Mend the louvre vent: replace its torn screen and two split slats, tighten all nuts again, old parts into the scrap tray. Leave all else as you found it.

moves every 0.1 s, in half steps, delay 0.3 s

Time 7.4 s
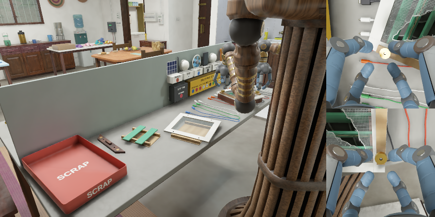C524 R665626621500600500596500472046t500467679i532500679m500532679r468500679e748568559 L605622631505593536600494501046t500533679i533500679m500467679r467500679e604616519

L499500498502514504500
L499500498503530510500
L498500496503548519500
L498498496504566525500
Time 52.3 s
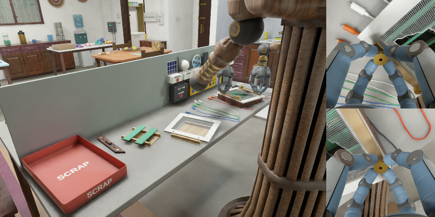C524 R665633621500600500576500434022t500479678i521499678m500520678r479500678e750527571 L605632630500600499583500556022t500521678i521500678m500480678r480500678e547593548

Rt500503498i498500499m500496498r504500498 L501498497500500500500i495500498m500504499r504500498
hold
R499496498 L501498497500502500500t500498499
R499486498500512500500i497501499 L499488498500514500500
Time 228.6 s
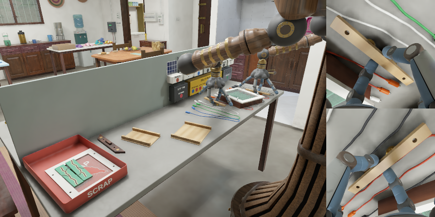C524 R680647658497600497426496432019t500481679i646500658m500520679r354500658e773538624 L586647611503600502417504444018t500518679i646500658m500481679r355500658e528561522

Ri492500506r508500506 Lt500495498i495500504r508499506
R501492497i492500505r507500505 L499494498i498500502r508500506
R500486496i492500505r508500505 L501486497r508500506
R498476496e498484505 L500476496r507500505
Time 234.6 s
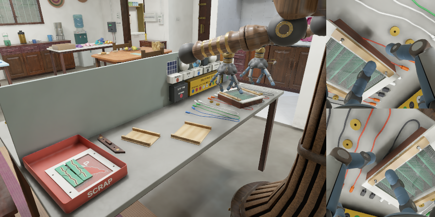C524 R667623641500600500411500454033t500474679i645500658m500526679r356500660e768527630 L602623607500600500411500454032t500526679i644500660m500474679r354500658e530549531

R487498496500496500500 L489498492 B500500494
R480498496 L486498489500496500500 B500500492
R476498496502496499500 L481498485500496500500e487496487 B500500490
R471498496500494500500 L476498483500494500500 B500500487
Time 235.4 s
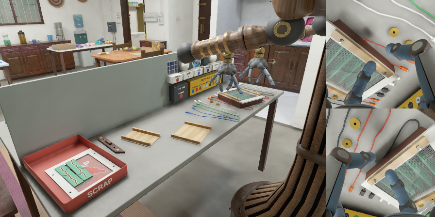C524 R667623641500600500411500454033t500474679i646500658m500526679r356500660e767528630 L601623606500600500412500453032t500526679i644500660m500474679r354500658e528549532

R453498495500490500500 L463500476500490500500 B500500479
R448498495502492499500e447502533 L461500475500492500500e476498470 B500500478
R448498495502492499500e448502530 L460498473500492500500e476498470 B500500477
R449498496500490500500e450504529 L460498473500490500500e475498468 B500500477
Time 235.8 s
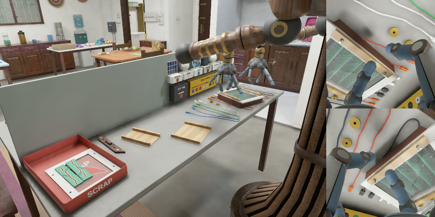C524 R666623641500600500412500453033t500474679i646500658m500526679r356500660e767530630 L601623606500600500412500453032t500526679i644500660m500474679r354500658e526550534

R448498495501490502500 L462500472500490500500 B500500476
R448498495501490502500 L462498472500490500500 B500500477
R449498496500490500500 L461498475500490500500 B500500477
R451498495500492500500 L462498477498492501500 B500500478
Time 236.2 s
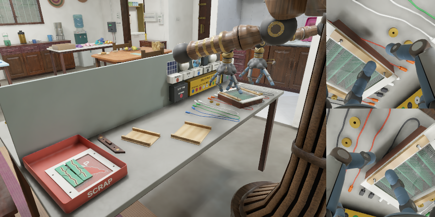C524 R666623641501600500412500453033t500474679i646500658m500526679r356500660e767530630 L600623606500600501412500453032t500526679i644500660m500474679r354500658e523550536

R453498495500492500500 L463500476498492501500 B500500479
R457498495500492500500 L468498476500492500500 B500500481
R460498495501492502500 L470498479500492500500 B500500482
R463498494501494502500e464498518 L471498481500494500500 B500500484
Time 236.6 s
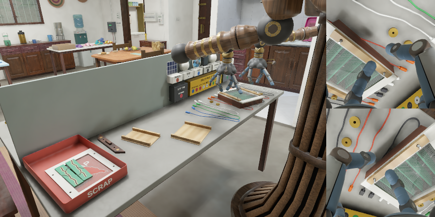C524 R666623641501600500412500453033t500474679i646500658m500526679r356500660e767532629 L600623606500600500412500453032t500526679i644500660m500474679r354500658e521551538

R469498495500494500500e466500517 L476498483500496500500 B500500486
R474498497e471502514 L479500486500496500500 B500500488
R478498495500496500500 L483500488500496500500 B500500490
R483498497 L487498491500496500500 B500500493
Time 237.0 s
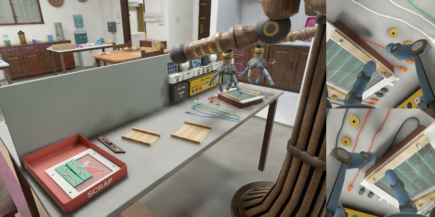C524 R665623641500600500412500453033t500474679i646500658m500526679r356500660e767532628 L600623606500600500412500453032t500526679i644500660m500474679r354500658e519551540

R489498496 L492498493 B500500496
hold
R499498498
hold
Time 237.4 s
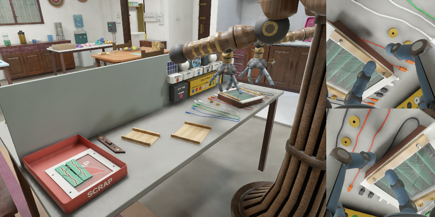C524 R665623641500600499412500453033t500474679i646500658m500526679r356500660e766532627 L600623606500600500412500453032t500526679i644500660m500474679r354500658e518551541

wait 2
Lt500508503i500500499m500492503r503500503
Lt500533507i489500507m500467507r513500510
Lt500558505i477500514m500439505r526500517
Lt500567497i473500514m500430497r530500517
Lt500549492i479500509m500448492r523500511
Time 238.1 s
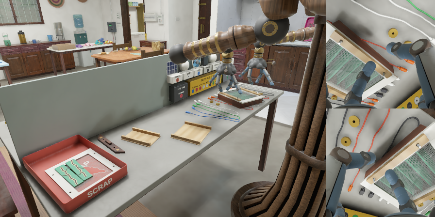C524 R665623641500600500412500453033t500474679i646500658m500526679r356500660e766533627 L600623606500600500412500453043t500532682i641500662m500469681r356500659e518551541

Lt500526493
Lt500509497
Lt500502499
hold
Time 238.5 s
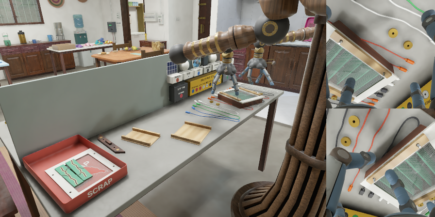C524 R665623641500600500412500453033t500474679i646500658m500526679r356500660e766533627 L600623606500600500412500453189t500605680i612500678m500396681r388500678e518551541

Rt500495502i498500502m500505502r499500499 Lm500499500
Rt500473508i489500509m500527507r508500506
Rt500444507i476500516m500557506r521500514
Rt500434499i469500518m500571499r528500516
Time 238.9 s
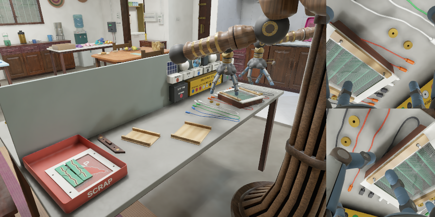C524 R665623641500600500412500453033t500474679i646500658m500526679r356500660e766533627 L600623606500600500412500453195t500610679i610500679m500391679r390500678e518551541

Rt500445491i475500512m500557492r521500509
Rm500531492r512500503
Rt500487496
hold
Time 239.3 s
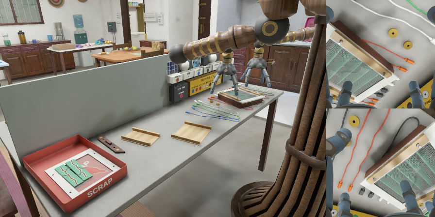C524 R665623641500600500412500453161t500409685i619500675m500590685r383500678e766533627 L600623606500600500412500453195t500610679i610500679m500390679r390500678e518551541

Rt500500501
Rt500503500i498500500m500499500r501500500 Lt500499500i499500500m500501500r502500500
R500498500500498500500t500513500i493500500m500494500r507500500 L498498496500498500500t500493500i494500500m500507500r507500500
R502498504500494500500t500513500i488500500m500488500r512500500 L495498498500496500500t500488500i488500500m500512500r512500500
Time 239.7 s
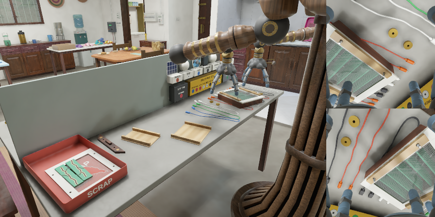C524 R665623641500600500412500453195t500388679i610500678m500609679r390500679e766533627 L600623606500600500412500453195t500610679i610500679m500390679r390500678e518551541

R505498511500490500500t500510500i488500500m500489500r512500500 L492498497500492500500t500489500i489500500m500512500r512500500
R508498516500486500500t500506500i488500500m500489500r511500500 L489500496500490500500t500492500i489500500m500512500r512500500
R510498520500482500500t500505500i488500500m500489500r511500500 L487500497500488500500t500495500i489500500m500512500r512500500
R512498523500478500500t500505500i488500500m500489500r512500500 L485498496500484500500t500495500i489500500m500512500r512500500
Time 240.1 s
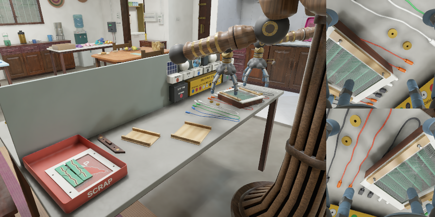C524 R665623642500600499413500451178t500402679i600500679m500599679r400500679e767532627 L599623606500600500413500451180t500600679i600500679m500400679r400500679e518552541

R514498529502474499500t500506500i488500500m500489500r512500500 L482500495502480499500t500494500i489500500m500512500r512500500
R516498532502472499500t500507500i488500500m500489500r512500500 L480502496502478499500t500492500i489500500m500512500r512500500
R519498538500468500500t500508500i488500500m500489500r512500500 L480506496500476500500t500492500i489500500m500512500r512500500
R520498544501464502500t500509500i488500500m500488500r512500500e504484500 L480510496500474500500t500491500i489500500m500512500r512500500
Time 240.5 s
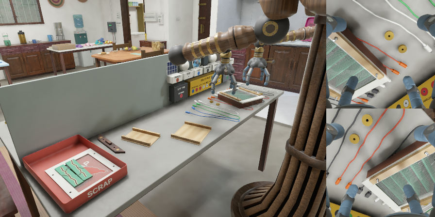C524 R668623647500600499421500438158t500409679i585500679m500586679r415500679e768531627 L597623605500600500419500442157t500592679i587500679m500415679r415500679e517553539

R519500542501462502500t500509500i488500500m500488500r512500500e503486501 L485514496500472500500t500491500i489500500m500512500r512500500
R519504538502460499500t500509500i488500500m500488500r512500500 L487516497500468500500t500491500i488500500m500512500r512500500e503514492
R515514530502458499500t500509500i488500500m500488500r512500500 L490520498500466500500t500491500i488500500m500512500r512500500
R512526523502460499500t500509500i488500500m500488500r512500500 L494522496500466500500t500490500i488500500m500512500r512500500
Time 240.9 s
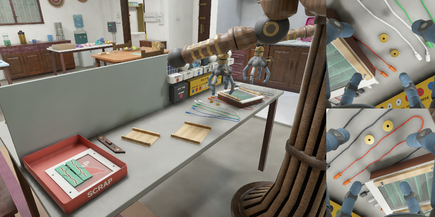C524 R672623657500600500440500420133t500419679i570500679m500572679r429500679e769529626 L592625605500600501432501427131t500581679i573500679m500430679r430500679e516556535

R508536512500464500500t500511500i488500500m500488500r512500500 L498526496500468500500t500489500i488500500m500512500r512500500
R503536505500466500500t500512500i488500500m500487500r512500500 L499526498501470502500t500488500i487500500m500512500r512500500
R500536500502470499500t500512500i488500500m500487500r512500500 L499524498500474500500t500488500i487500500m500512500r512500500
R501532497503476501500t500513500i488500500m500487500r513500500 L499522498500476500500t500488500i487500500m500512500r512500500
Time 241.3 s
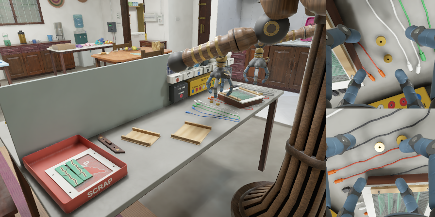C524 R675627663501600500467500406107t500431679i555500679m500557679r444500679e769528626 L591630605500600500452500412105t500568679i559500679m500444679r445500679e516560532

R500526496501480502500t500513500i488500500m500487500r513500500 L500520496500480500500t500488500i487500500m500512500r512500500
R498520496500482500500t500513500i488500500m500487500r513500500 L500516496500482500500t500488500i487500500m500513500r512500500
R499514498502486499500t500513500i489500500m500488500r511500500 L499512498500486500500t500488500i492500500m500506500r505500500
R499510498502492499500t500514499i494500499m500493499r506500499 L499510498500488500500t500488500i493500500m500506500r505500500e503504501
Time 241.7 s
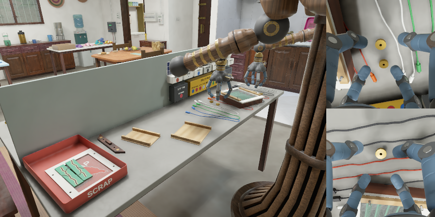C524 R676635664500600500488500401074t500448679i541500679m500542679r459500679e768532626 L591635605500600500471500404074t500553679i543500679m500459679r459500679e518566530

R499506498500496500500t500514499i496500499m500496499r504500499 L501508497503490501500t500488500
Rt500502499i495500498m500494498r506500498 L501506497503494501500t500498499i493500498m500506498r507500498
Rt500501499i492500498m500493498r508500498 L499502498500496500500t500498498i492500497m500507497r508500497
Rt500501500i501500500m500501500r499500500 Lt500499500i499500500m500500499r501500500
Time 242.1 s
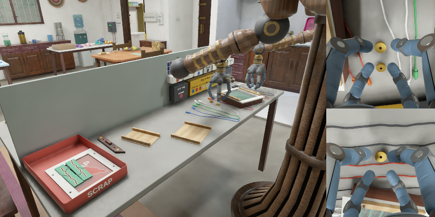C524 R675639663501600500497500400044t500465679i530500679m500529679r471500679e767534626 L591638605500600500481500402049t500537679i532500680m500468679r468500679e519569529

Rt500505499i499500499m500499499r501500499 Lt500495499i498500499m500502499r502500499
Ri499500499m500498499r501500499 Lt500495499i498500498m500502499r502500499
Rt500502500i502500501m500502501r498500501 Li497500498
R501506497i499500500m500499500r501500500 L499508498t500497500i497500499m500504499r503500499
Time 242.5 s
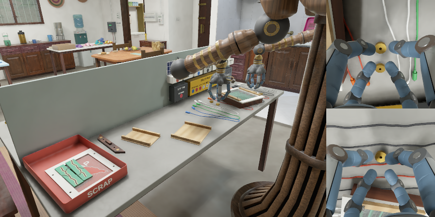C524 R675639663500600500497500400037t500469678i526500677m500526678r475500678e767535626 L591639605500600500484500401040t500533678i527500678m500473677r473500678e519569529

R500520496t500503499i495500498m500495498r505500498 L499522498t500501501i506500502m500495502r495500502
R500530496t500499500i501500500m500501500r499500500e488514504 L499530498t500502502i506500503
R498532496t500502499i498500499m500498499r502500499 L501532497
R499528498t500499501i505500502m500505502r495500502 L498530496
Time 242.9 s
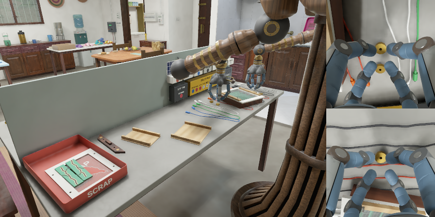C524 R676640663500600500497500400033t500472678i525500677m500525678r475500677e767535626 L591640605500600500484500401032t500528677i524500676m500476676r476500676e519569529

R500524496t500498501i504500502r496500502 L499524498t500499500i499500500
R501514497t500502501i500500502m500499502r501500502 L499516498t500494500i495500500m500505501r505500501
R499506498 Lm500510501r510500501
R499500498t500504500i496500500m500495500r505500500 Lt500495500i495500500m500505500r505500500
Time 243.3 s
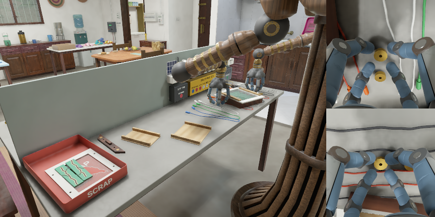C524 R675647663501600499497499400033t500473678i525500677m500525678r475500677e766538627 L591647605500600500484500401040t500530679i530500679m500470678r471500678e521573528

Rt500504500i495500500m500495500r504500500 Lt500495500i494500500m500506499r506500499
Rt500504500r503500500 Lt500498499i497500499m500504498r504500498
Rt500500501i499500499m500498499r501500499 Lt500496498i494500497m500509497r509500497
Rt500502498i495500497m500494497r506500497 Lt500495497i492500496m500509496r510500496
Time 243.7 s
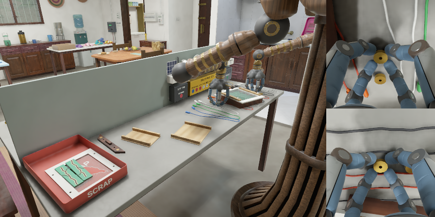C524 R676649663500600500497500400027t500476678i524500679m500523679r477500679e765540626 L591649605500600500484500401027t500524679i524500679m500477679r477500679e521574528

Rt500504497i493500496m500492496r508500496
R499494498 L501494497r507500497
R499484498m500494497 L501486497
R501468497 L499470498r508500496
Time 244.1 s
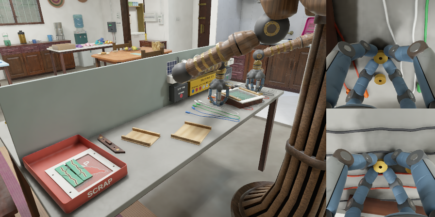C524 R676649663500600500497500400022t500478678i522500678m500520678r480500678e765540626 L591649605500600500484500401021t500522678i521500678m500481678r481500679e521574528

R501452497 L498454496i494500497e492476511
R499448498 L501448497
R498452496 L499454498
R498470496 L501470497
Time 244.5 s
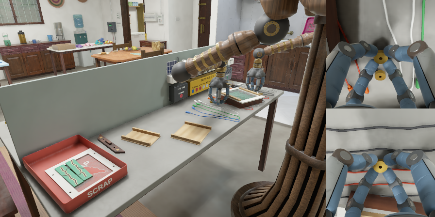C524 R676644663500600500497500400022t500478678i521500678m500519678r480500678e766538626 L591644605500600500484500401021t500522678i521500678m500481678r481500679e521573528

R499486498
R499496498 L499496498
hold
hold
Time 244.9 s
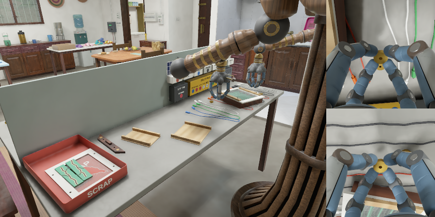C524 R675636663500600500497500400022t500478678i521500678m500519678r480500678e768533626 L591636605500600500484500401021t500522678i521500678m500481678r481500679e519569529

Le495484507
Le489464514
Le485450519
Le486446521
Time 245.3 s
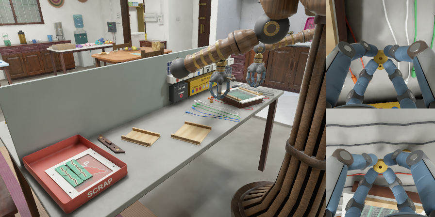C524 R675636663500600500497500400022t500478678i521500678m500519678r480500678e768533626 L591636605500600500484500401021t500522678i521500678m500481678r481500679e519568530

Le488446521
Le490446521
L499498498e492448520
Le498468514
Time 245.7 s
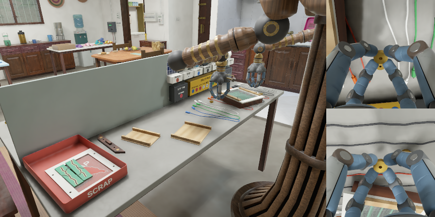C524 R675636663500600500497500400022t500478678i521500678m500519678r480500678e768533626 L591636605499600500484500401021t500522678i521500678m500481678r481500679e516559533

hold
hold
R499496498500498500500 L498496496500498500500
R499484498500488500500 L499484498500486500500
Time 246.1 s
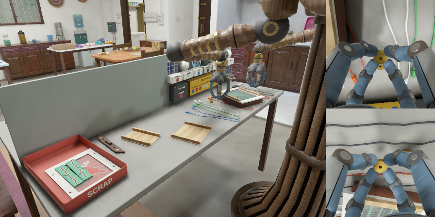C524 R676636663500600500497500400022t500478678i521500678m500519678r480500678e768533626 L591636605499600500484500401021t500522678i521500678m500481678r481500679e514548537

R499470498500476500500e496478504 L501470497502470499500
R497450495501460502500e498462505 L504452496500448500500
R492438493503446501500i495499498m501494497e496456506 L510440493500430500500e500496504
R473450487500438500500e479470512 L530452488500422500500e512510514
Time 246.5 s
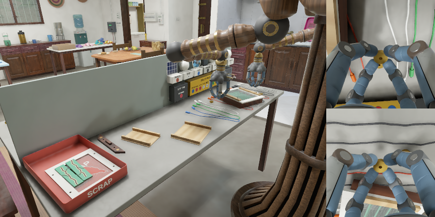C524 R675634663500600500504500400022t500478678i521500678m500519678r480500678e768532627 L591634606500600500491500400021t500522678i521500678m500481678r481500679e514548536

R454470480500436500500e461482520 L547470486500420500500e521524521
R443484475500436500500 L558488482499420498500e530538525
R437490473500436500500 L564494481500420500500e533542526
R433496469500438500500 L572498478500420500500e542546530
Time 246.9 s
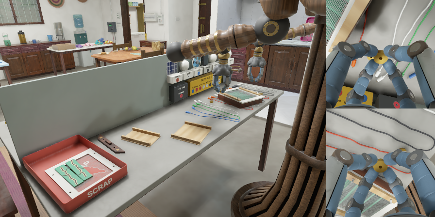C524 R671624661500600500544500410022t500478678i522499678m501519678r480500678e767524628 L595624604500600500542500409021t500522678i521500678m500481678r481500679e514548537

R436502469500440500500 L572500478500422500500e544548530
R440506469500444500500 L569504477500424500500e546550526
R449506474500454500500 L559508480500436500500e541544520
R462506481501468502500i494501497m499494497r506499497 L541508484500454500500
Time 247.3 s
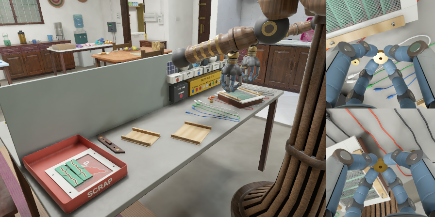C524 R658623656500600500580500441022t500478678i522499678m501519678r481500678e757522632 L610623600500600500587500450021t500522678i521500678m500481678r481500679e522557542

R479506488501480502500 L524506490502472499500i494501497m501507496r509500495
hold
R499498498
hold
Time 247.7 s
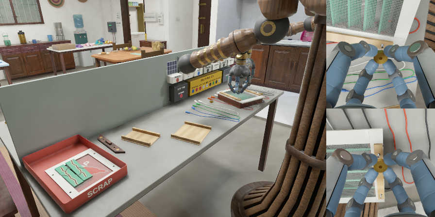C524 R648625651500600500595500468022t500478678i521500678m500519678r480499678e747523636 L621624596500600499599500490021t500522678i521500678m500481678r481500679e530566547

hold
R499506498 L498508496
R498516496 L498516496t501496498i493499497m499507497r508501496
R500520496 L498520496
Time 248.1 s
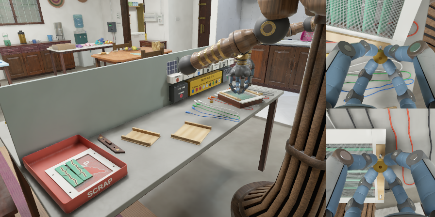C524 R647625651500600500595501470022t500478678i521500678m500519678r480499678e746523636 L621625596500600500600500492021t500522678i522501678m501481678r481500678e531568547

R500520496 L498520496
R500516496 L498516496
R499512498 L500512496
R499508498 L501510497500500500500
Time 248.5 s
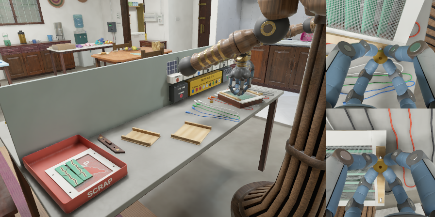C524 R647628651500600500595500470022t500478678i521500678m500519678r480499678e746525636 L621628596500600500600500492021t500522678i522501678m501481678r481501678e531569546

R498508496 L499510498e501498502
R499508498 L499508498
R499508498 L499508498
Ri494499497r505500497
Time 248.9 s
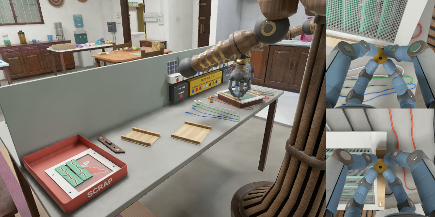C524 R647631651500600500595500470022t500478678i521500678m500519678r480499678e746528636 L621631596500600500600500492021t500522678i522501678m501481678r481501678e531571544

R499500498
hold
hold
R499500498500516500500 L499500498500514500500
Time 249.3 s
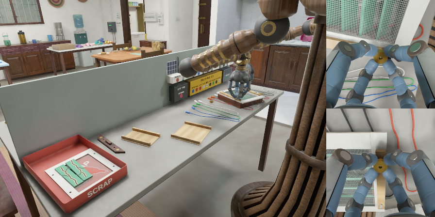C524 R647633651500600500595501470021t500478678i521500678m500519678r480499678e745529636 L621633596500600500600500492021t500522678i522501678m501481678r481501678e531571544

R499500498500534500500 L499500498500532500500
R499500498500554500500e496508500 L499500498500552500500e491470513
R499500498500570500500 L499500498500568500500
R499498498500584500500 L499500498500580500500e489456519
R499498498500592500500 L499500498500586500500
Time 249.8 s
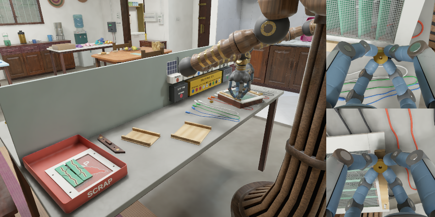C524 R647633651500600500591500458021t500478678i521499678m500519678r480499678e746530635 L621633596500600500598500481021t500522678i522501678m501481678r481501678e531570545

R499500498500594500500e496520497 L501500497500590500500e492452520
R499500498500596500500 L501500497500592500500
R499498498500596500500 L501500497499592498500t501496498i493501496
R499498498500596500500e496524497 L500498496499590498500e496456515
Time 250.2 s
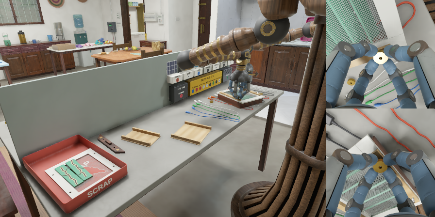C524 R647633651500600500551500414021t500478678i521499678m500519678r480499678e746533635 L621633596499600500572501430021t500522678i522501678m500481678r481501678e529560549

R499500498499594498500 L500498496500590500500
R499498498499594498500 L500500496500592500500
R499498498502596499500e497526495 L500500496500592500500e501460515
R499500498502596499500 L500498496500590500500
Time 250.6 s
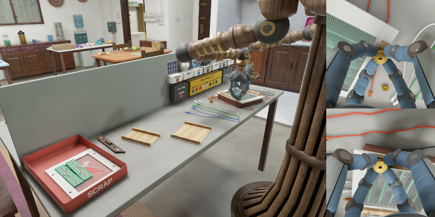C524 R647633651500600500481500402021t500478678i521499678m500519678r480499678e747537634 L621633597500600501511501401021t500521678i522500678m500481678r481501678e527550553

R502498499500596500500e497526495 L500498496498590501500
R502498499500596500500 L500500496498592501500
R500498500500596500500 L500498496500592500500e504464513
R502498499500598500500t501504498r505499498e496530493 L500498496500594500500t501496498i493502497r508499496
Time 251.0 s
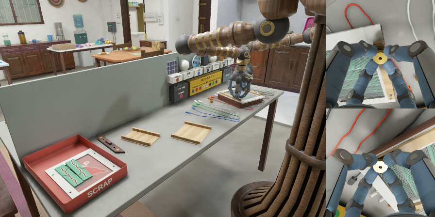C524 R647633651500600500421500439021t500478678i521499678m500519678r480500678e748543633 L621633597500600501445501417021t500521678i522500678m500481678r481501678e527541556

R501498497500600500500 L498500496500596500500
R501498497500600500500i494500498 L498498496500594500500e508468512
R499498498500598500500 L498498496500594500500
R499498498502598499500e493532490 L498498496500596500500e508468512
